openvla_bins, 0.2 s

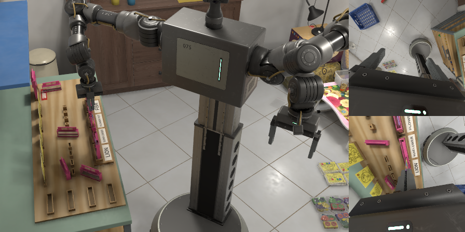R -376 -40 1968, -2 78 62, 96 -16 23, 3. L 346 91 1286, -2 78 62, -87 -32 37, 110. Base. Camera 1439, 2 -78 -62

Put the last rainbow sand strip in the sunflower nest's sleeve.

128 139 137 128 128 128 0 128 128 128 128 128 128 255 128 128 128
